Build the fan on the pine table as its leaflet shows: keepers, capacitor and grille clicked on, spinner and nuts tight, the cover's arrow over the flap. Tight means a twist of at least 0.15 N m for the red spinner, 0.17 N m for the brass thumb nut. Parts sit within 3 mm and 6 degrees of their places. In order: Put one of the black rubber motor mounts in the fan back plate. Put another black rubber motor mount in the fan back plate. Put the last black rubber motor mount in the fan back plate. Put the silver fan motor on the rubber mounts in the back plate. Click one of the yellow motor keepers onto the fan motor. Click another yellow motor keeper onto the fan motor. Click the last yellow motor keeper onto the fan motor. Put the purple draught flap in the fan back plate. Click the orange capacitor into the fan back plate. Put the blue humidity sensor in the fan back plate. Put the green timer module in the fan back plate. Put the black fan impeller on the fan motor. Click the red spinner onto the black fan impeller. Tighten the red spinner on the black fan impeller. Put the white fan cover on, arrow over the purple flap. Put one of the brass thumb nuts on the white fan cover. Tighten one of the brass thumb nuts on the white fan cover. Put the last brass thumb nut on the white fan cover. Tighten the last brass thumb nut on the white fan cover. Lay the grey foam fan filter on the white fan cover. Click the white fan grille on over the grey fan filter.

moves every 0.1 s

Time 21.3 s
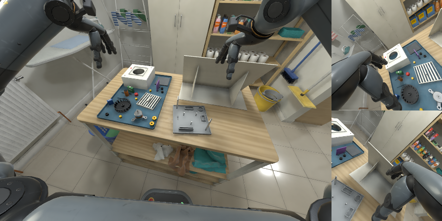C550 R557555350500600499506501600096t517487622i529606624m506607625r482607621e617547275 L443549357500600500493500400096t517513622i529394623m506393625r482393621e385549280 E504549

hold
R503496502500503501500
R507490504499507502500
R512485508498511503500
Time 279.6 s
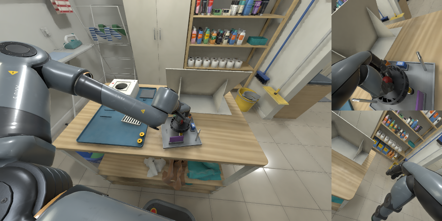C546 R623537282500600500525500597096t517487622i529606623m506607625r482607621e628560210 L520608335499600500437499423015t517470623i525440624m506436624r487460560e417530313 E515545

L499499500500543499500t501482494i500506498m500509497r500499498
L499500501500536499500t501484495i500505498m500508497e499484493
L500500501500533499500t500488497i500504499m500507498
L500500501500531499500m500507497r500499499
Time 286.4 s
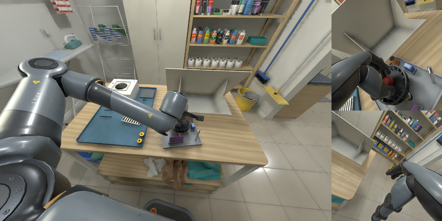C546 R623536282500600500525500597096t517487622i529606623m506607625r482607621e628559210 L520607336501600500479500402031t517477623i526430624m506430624r487460566e421540317 E515545

L499500502500447501500t500499500m500501500e550500517
L499501501500448502500t500495500i500504500m500505500e552496513
L500501500499448502500e549494509
L500500499499456501500t500501500m500505500e542485503
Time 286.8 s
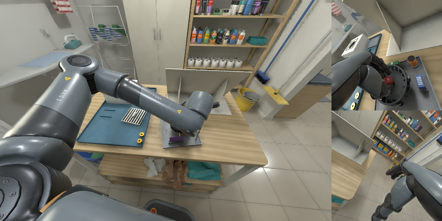C546 R623537282500600500525500597096t517487622i529606623m506607625r482607621e628560210 L519608336501600500547499411025t516475623i525433624m506433625r487459566e441540323 E515545

L500500500500468501500t500502500i500504500m500504500e533477498
L499500500500482501500
L499499500499493501500t500498500i500499500m500501500
Lt501486497i500504499m500506498r500500499
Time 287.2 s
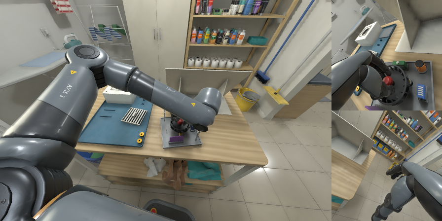C546 R623536282500600500525500597096t517487622i529606623m506607625r482607621e628559209 L519608337500600500572500431023t516476623i525435624m506436625r487459566e450534322 E515545

Lt503475493i499509497m500511495r500500497
Lt503473491i499512496m500512494
L500500500500506500500t503474491i499510497m500514494r500500497e498495499
L500499500500514500500r500500497
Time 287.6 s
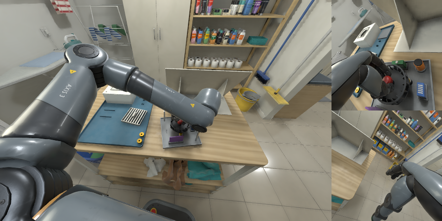C546 R623537282500600500525500597096t517487622i529606623m506607625r482607621e628560209 L519608336500600500567500426017t517471623i525438623m506437624r487459563e450534322 E515545

L500499500501527500500
L501499500501542499500t502477492r500500497
L501499499500551499500i499508497m500513494r500500497e458492492
L500499499500553500500t501479493m500513495
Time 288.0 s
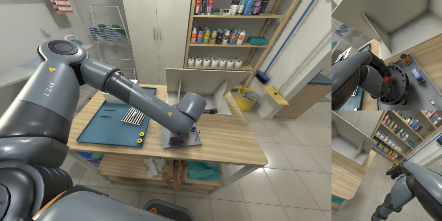C546 R623537282500600500525500597096t517487622i529606623m506607625r482607621e628560210 L520608336500600500519500402016t517471623i525439623m506437624r487459560e438531321 E515545

L500499499501553500500t501481494i500506498m500512495r500499497e452498486
L500499499501553499500t501482494m500511495
L500499499500553499500t500482495i500505499m500510496e459497481
L500499500500553499500t500483495r500499499
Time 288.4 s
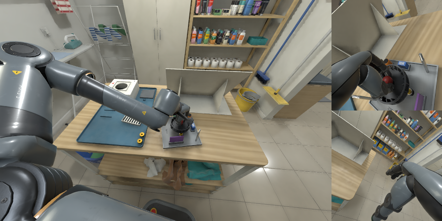C546 R623537282500600500525500597096t517487622i529606623m506607625r482607621e628560209 L520608335499600500435499424017t517471623i525438624m506437625r487458557e419530314 E515545

L500499500500546499500e483488486
L500499500499537499500t500484495i500505498
L501499500499533499500t500485496m500509496r500499500e506477494
L501499500500531499500i500504499
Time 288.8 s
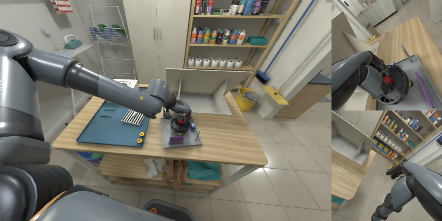C546 R623537282500600500525500597096t517487622i529606623m506607625r482607621e628560209 L519608335500600500404500471017t517472623i525439624m506437625r486457556e416523309 E515545

L500499501500528500500i500504499e510489501
L500499501500526500500t501483495i500505499e502511506
L500499500500526500500e496527509
L500499500500526500500t500490497i500503499m500506498
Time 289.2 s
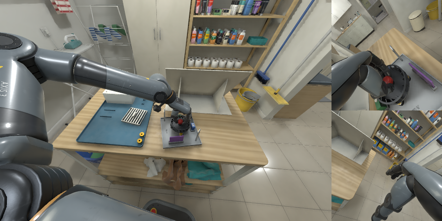C546 R623536282500600500525500597096t517487622i529606623m506607625r482607621e628559210 L519608335500600501401500511017t517472623i525438624m506438624r486457556e417526311 E515545

L500499500499525500500t500498500i500501500m500501500
L501499499499518500500t500501500i500499500m500499500
L501499499499501500500t500502500i500499500m500499500
L501499500499485500500t499502500i500498500m500498500
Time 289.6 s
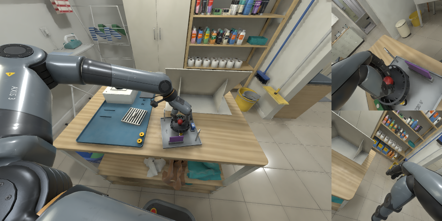C546 R623536282500600500525500597096t517487622i529606623m506607625r482607621e628559209 L519608335500600500404500527021t517474624i525437624m506436625r486457556e417531313 E515545

L501499500500476500500t499502500i500497500m500497500
L501500500500473500500t499504500i501494500m500493500r500501503e499476491
L501500500500472500500t500503500r500502506
L501500499500471500500t500501500r500503507e491500495
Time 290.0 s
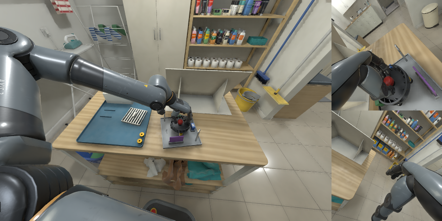C546 R623537282500600500525500597096t517487622i529606623m506607625r482607621e628560210 L519608335499600500401499484031t516478624i526431624m506430625r487458561e417523310 E515545

L500500499500470500500i500498501r500502506e485524500
L499500501500468500500r500501504e485533503
L500500502500464499500i500499500r500500503e494533506
L501500501500456499500
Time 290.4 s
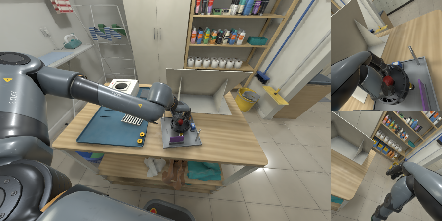C546 R623536282500600500525500597096t517487622i529606623m506607625r482607621e628560209 L520608335500600499423499436031t517477624i526430625m506429625r487460566e412535311 E515545

L502500501500450500500
L502500501501448500500
L501500501501447500500e543505520
L500501501500447501500e550498518
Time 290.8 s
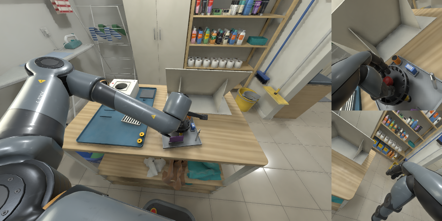C546 R623536282500600500525500597096t517487622i529606623m506607625r482607621e628559209 L520608336501600500491500400032t517477624i526430624m506429625r487460566e424540318 E515545

L499500501499447501500t500495500i500504500m500505500e551497514
L499500501499447501500m500506500e549499510
L500501500499452502500t500495500i500504500e546489505
L500500500500464502500t500501500i500504500m500505500e536486501
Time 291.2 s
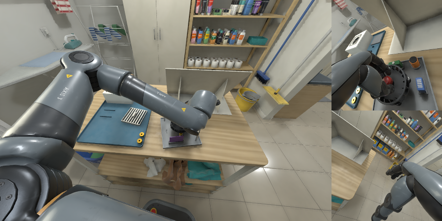C546 R623537282500600500525500597096t517487622i529606623m506607625r482607621e628559209 L519608336501600500560499420023t516474624i525434624m506435625r487460566e444538323 E515545

L499500500500479502500i500504500
L499500500499499501500t501491498i500503499m500505498
L500500499499518500500t502479494i499507498m500509496r500500497
L500500499500536500500t503474492i499509497m500511495e476491496
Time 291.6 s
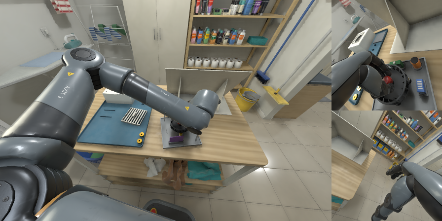C546 R623537282500600500525500597096t517487622i529606623m506607625r482607621e628560209 L520608336500600500554499416017t517471623i525438623m506436625r487460565e446536323 E515545

L500499499501548500500t501482495i500505499m500509496r500500497
L500499499501553500500t501481494i500505498m500511495r500500497
L500499500500554500500t501480493r500500497e451496487
L499499500500553499500t501477492i499508497m500514494r500500497
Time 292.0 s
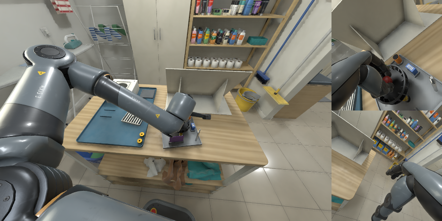C546 R623536282500600500525500597096t517487622i529606623m506607625r482607621e628560210 L520608336499600499488499401016t518470623i525439623m506436625r487460562e429533319 E515545

L499499500501553499500r500500497e456495480
L499499500501553499500t501478493
L499499500500550499500t501479493i500506498m500513495r500499497
L499499501500543499500t500480494
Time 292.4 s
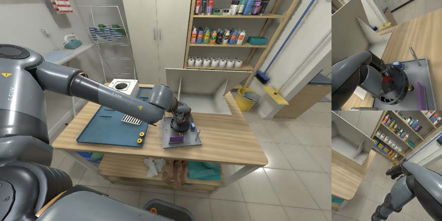C546 R623536282500600500525500597096t517487622i529606623m506607625r482607621e628560210 L519608335499600500417499444016t517470623i525439623m506436625r487459558e414531311 E515545

L500499501500536500500t500482495i500505499m500512496
L500499501500533500500t500483495i500504499m500511496r500499499e508478497
L500499501500531499500t500484495
L500499502500529499500t500485495i500503499m500509496r500498499e505502504
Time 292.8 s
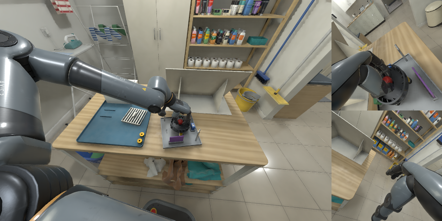C546 R623537282500600500525500597096t517487622i529606623m506607625r482607621e628560210 L519608335499600500401499489016t517471623i525439623m506437625r487458557e416524310 E515545

L500499502500529500500t499487496i500502499m500508497e500523509
L500499501500528500500t500493499i500501500m500504499r500499500
L500499501499526499500t500499500i500501500m500501500r500501501
L501499500499520499500t500501500i500499500m500499500
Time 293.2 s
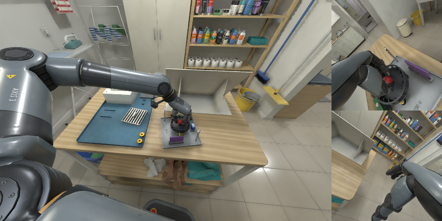C546 R623537282500600500525500597096t517487622i529606623m506607625r482607621e628560209 L519608335500600500404500529019t518472624i525438624m506436626r486457557e417533313 E515545

L502499500500511499500t500501500r500501500
Lt499501500i500498500m500498500
Lt499501500i500497500m500497500
Lt499504499i501494500m500494499r500501503
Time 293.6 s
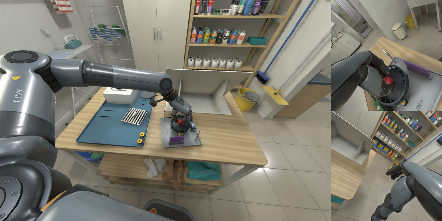C546 R623537282500600500525500597096t517487622i529606623m506607625r482607621e628560210 L519608335501600500406501534024t518475624i525436624m506433625r487458557e418535314 E515545

Lt499504499i501494500r500501505
L500500500i500495501r500500506
L499500500500499500500t500501500m500499500r500501506
L499500500500493501500t500499500r500501505
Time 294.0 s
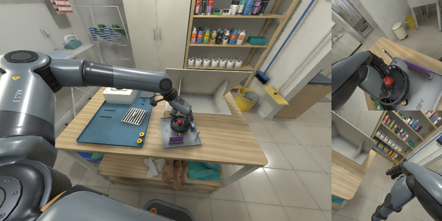C546 R623537282500600500525500597096t517487622i529606623m506607625r482607621e628560209 L519608335500600500405500532032t517478623i526430625m506429624r487459564e417535314 E515545

L500499500500485501500
L501500500500477500500r500500502e495482492
L501500500500472500500
L500499500500471500500
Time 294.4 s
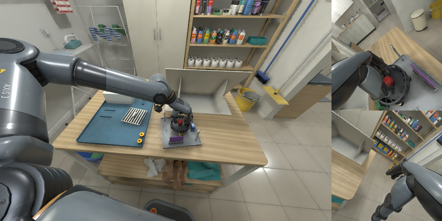C546 R623537282500600500525500597096t517487622i529606623m506607625r482607621e628560209 L519608335499600500400499502031t517477623i526430625m506429624r487460566e416528311 E515545

L500500499500470500500e490499494
L500500499500468500500e488521499
L500500501500466499500
L500500502500462499500
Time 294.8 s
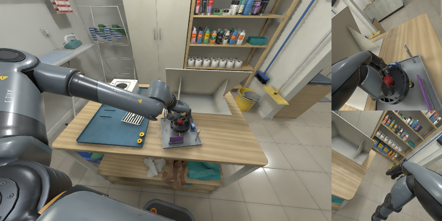C546 R623537282500600500525500597096t517487622i529606623m506607625r482607621e628560209 L519608335499600499410499456031t517477623i526430625m506429624r487460567e412532310 E515545

L502500501500456500500
L502500501501450500500
L501500501501447500500e533508519
L501500501500447500500
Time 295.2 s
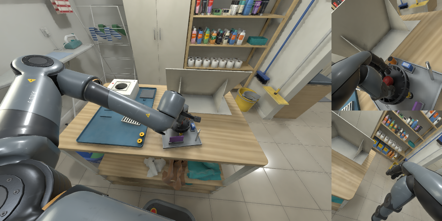C546 R623537282500600500525500597096t517487622i529606623m506607625r482607621e628560210 L520608335501600499471500404031t517477623i526430625m506429624r487460567e420538316 E515545

L500500502500447500500e548504518
L499501502500447501500t500497500i500504500m500504500
L500500501500447502500t500496500i500505500m500505500e550503511
L500501499499452502500m500505500e547490505
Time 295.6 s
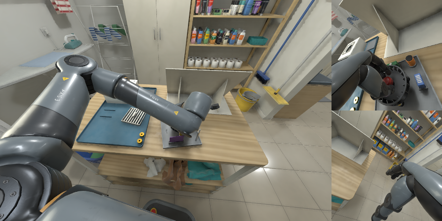C546 R623536282500600500525500597096t517487622i529606623m506607625r482607621e628559209 L520608336501600500548500412025t517475623i525434625m506433624r487460567e440540323 E515545

L500500499499463501500t500501500i500505500m500505500e534487501
L499499500500479501500t500497499i500502499m500502499
L499500500500499501500t501485496i499507498m500506497r500500498
L500500499499518501500t502474492i499511496m500511495r500500497
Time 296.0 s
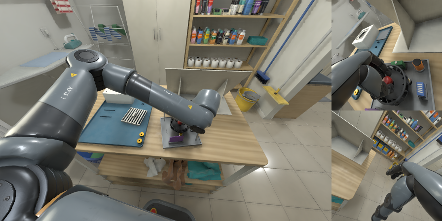C546 R623536282500600500525500597096t517487622i529606623m506607625r482607621e628559209 L519608336500600500564500423018t517471622i525438624m506436624r487460566e448537323 E515545

L500499499500536500500
L500499500500549500500t502476492i499510497m500513495r500500497e462489493
L499499499500553500500t502475490r500500497
L499499499501553500500i499509497
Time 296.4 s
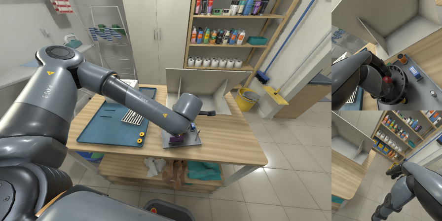C546 R623537282500600500525500597096t517487622i529606623m506607625r482607621e628560210 L520608336500600499498499400015t517470623i525440623m506436624r487460562e434534321 E515545

L499499500501553499500t502475491i499510497m500514495r500500497e452498483
L499499500500554499500t502477492
L499499500500554500500t501479493i499508497m500512495r500499497e464493480
L499499501500550500500t501482494i500506498m500510496
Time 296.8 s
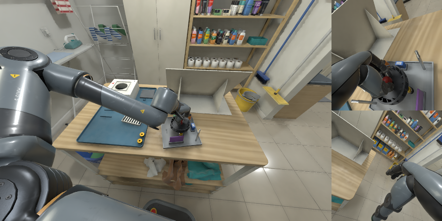C546 R623536282500600500525500597096t517487622i529606623m506607625r482607621e628560210 L520608335499600500427499431015t517470623i525440624m506437624r487459559e416532313 E515545

L499499501500543499500t501485496i500505499m500508497r500499498
L499499501500536499500t500486496i500504499m500507497r500499498e498483493
L500500501500533499500t500487497i500504499
L500500501500531499500t500488497i500504499r500499499
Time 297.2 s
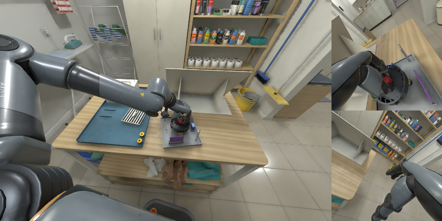C546 R623536282500600500525500597096t517487622i529606623m506607625r482607621e628559210 L519608335499600500402499479016t517471623i525440624m506437624r487458556e415526310 E515545

L500499502500530500500i500503499m500506498e506502505
L500499502500529500500e501521509
L500500501500528499500t499493498i500502499m500504499
L500500501500526499500t500499500i500501500m500501500
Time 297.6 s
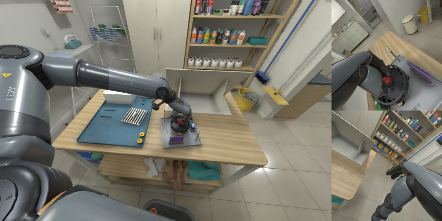C546 R623537282500600500525500597096t517487622i529606623m506607625r482607621e628560210 L519609335500600500401500516017t518471623i525439624m506437624r486457556e416531312 E515545

L501499501500517499500t500501500i500499500m500499500
L501499501500500500500t500502500i500499500m500498499
L501499501500484500500t499502500i500498500
L501500501500474500500t499502500i500497500m500497500e497481492
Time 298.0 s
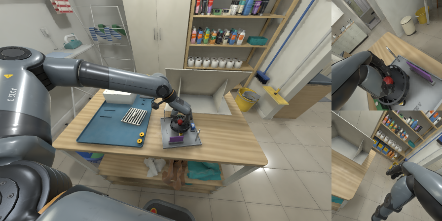C546 R623537282500600500525500597096t517487622i529606623m506607625r482607621e628560210 L519608335500600500401500513022t518474624i525437624m506435624r486457556e416532313 E515545

L501500501500470500500t499504500i501492500m500495501r500501503
L501499500500469500500t499504500i501492500r500502506e493492493
L501500499500469500500t499502500m500497500r500502508e488513497
L500501500500467500500i500498500e489525501
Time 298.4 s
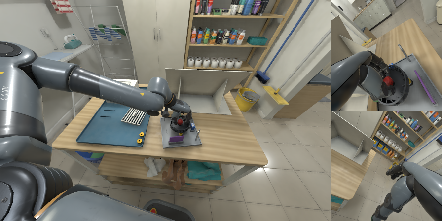C546 R623537282500600500525500597096t517487622i529606623m506607625r482607621e628559210 L519608335499600500406499467032t517478624i526429624m506430625r487460563e413529310 E515545

L500500501500465499500r500500504
L500500501500458499500t500499500r500500503
L501500501500451499500
L502499501501448500500e529508518
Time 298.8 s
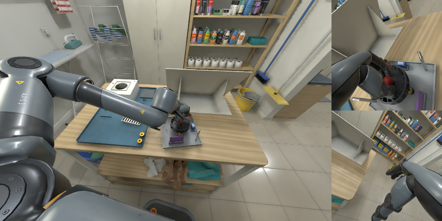C546 R623537282500600500525500597096t517487622i529606623m506607625r482607621e628560210 L519608335500600499438499422031t517477624i526429624m506430624r487460566e415538313 E515545

L502500502500447500500
L501500502500447500500
L499500502500447501500t500498500i500501500m500502500e548506517
L499500501500447502500t500495500i500504500m500504500
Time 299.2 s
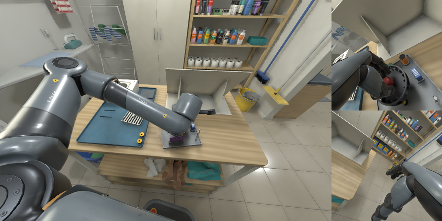C546 R623537282500600500525500597096t517487622i529606623m506607625r482607621e628560209 L519608336501600500523500403030t517476624i526430624m506431624r487460567e432541321 E515545

L500501500499449502500m500504500e548496508
L500502499499459501500t500500499i500504500m500505500e541480501
L500500500500471501500t500502500i500504500m500505500e529477498
L499499500500484501500i500504500
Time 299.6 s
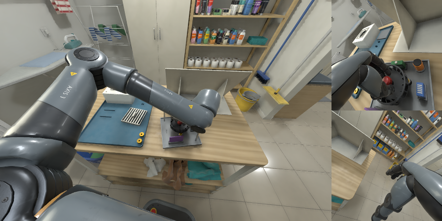C546 R623537282500600500525500597096t517487622i529606623m506607625r482607621e628560210 L519608337501600501570500429024t517475623i525435624m506435625r487460567e448536323 E515545

L499499499499494501500t500497500i500501500m500501499e507494499
Lt501484496i500504498m500506497r500500498
Lt503473492i499509497m500511495r500500497
L500500500500501500500t503474491i499510497m500512495
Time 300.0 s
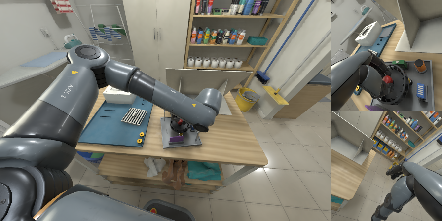C546 R623537282500600500525500597096t517487622i529606623m506607625r482607621e628560210 L519608336500600500572500430017t517470623i525438623m506436624r487460565e450534322 E515545

L499499500500507500500t502482494i499508498m500511496r500500497
L499499500500516500500m500512496r500500497
L500499500500531500500t501483495m500511496
L500499500501545499500t500481494m500512496r500500497e466490494
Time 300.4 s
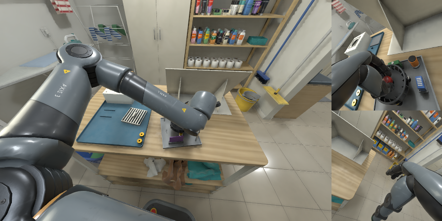C546 R623537282500600500525500597096t517487622i529606623m506607625r482607621e628560210 L519608336500600500544500410016t518470623i525439623m506437624r487460561e445533322 E515545

L500499499501551499500t500484495i500506498m500510496
L500499499500553500500t500482494r500500497
L500499499500553500500t500481494m500511495r500499497e452498485
L500499499500553499500
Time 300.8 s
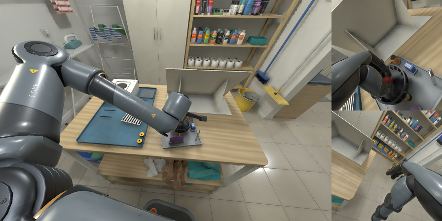C546 R623537282500600500525500597096t517487622i529606623m506607625r482607621e628560210 L520608335499600500476499403016t518471623i525439623m506437624r487459558e427531317 E515545

L500499499500553499500t500482494m500510495e460497481
L499499500500552499500r500499499
L500499500500545499500e486486487
L500499500500536499500
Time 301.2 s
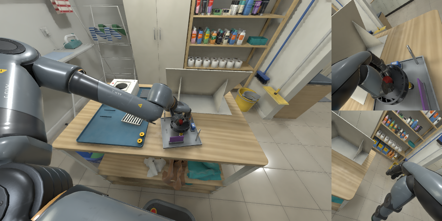C546 R623536282500600500525500597096t517487622i529606623m506607625r482607621e628560210 L519608335499600500413499451016t517471623i525439623m506437624r487458557e415528310 E515545

L500499500499532499500e507477495
L500499501499530499500
L501499501500527499500e509492502
L501499501500526500500e499514506
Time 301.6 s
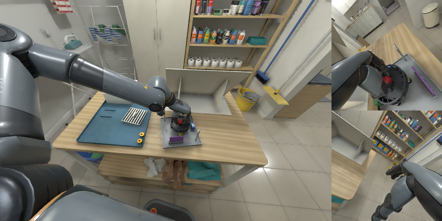C546 R623537282500600500525500597096t517487622i529606623m506607625r482607621e628560210 L519609335500600500400500493016t517471623i525439623m506437624r487458556e418521310 E515545

L500499501500526500500t500481494m500511496r500499500e495529509
L500499501500526500500t500490497i500503499m500506498
L500499501499525500500t500501500i500501500m500501500r500501500
L501498500499515500500i500499500m500499500r500501500
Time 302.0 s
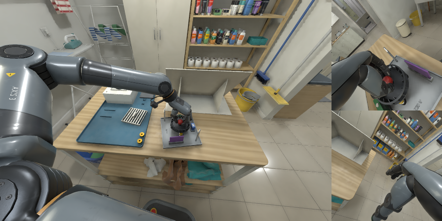C546 R623537282500600500525500597096t517487622i529606623m506607625r482607621e628560210 L519609335500600501404500527018t518471623i525438624m506436624r486457556e418531313 E515545

L501498500499497500500t500502500i500499500m500498500
L501499500500483500500t499501500i500498500m500497500
L501499500500475500500t499502500i500497500m500497500e496479491
L501500500500472500500t499503500i500496500m500497500
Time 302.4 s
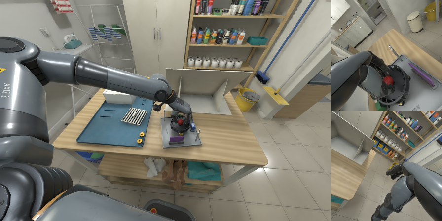C546 R623537282500600500525500597096t517487622i529606623m506607625r482607621e628560210 L519608335500600500400500503024t517475623i525435624m506433624r487458556e417527312 E515545

L501500500500472500500i500497500
L501500499500471500500t500501500i500498500m500498500r500500502e490504496
L500500499500469500500i500498501m500498500r500501505e486527501
L499501501500468499500i500497501m500498500r500500506e486535503
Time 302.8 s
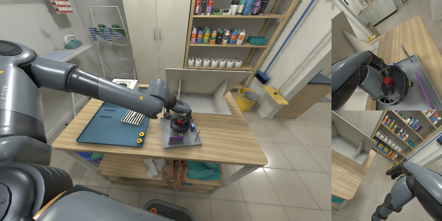C546 R623537282500600500525500597096t517487622i529606623m506607625r482607621e628560210 L519608335499600500406499465028t517476623i525433624m506431624r487458558e413528310 E515545

L500500502500463499500t500501500r500501506e495530506
L501500502500454500500i500498500r500501505
L502500501500449500500r500501504
L502500501501447500500
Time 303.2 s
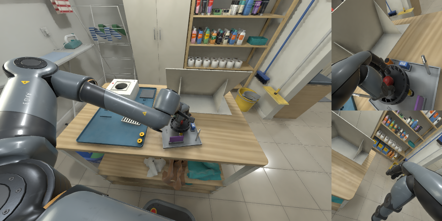C546 R623536282500600500525500597096t517487622i529606623m506607625r482607621e628559210 L520608335500600499456499410031t517477623i526430624m506430624r487460566e416538315 E515545

L501500501501447500500e545505520
L500500501500447501500e548499518
L499500501499447501500t500495500i500504500m500505500e549500514
L499501501499448501500e549498509
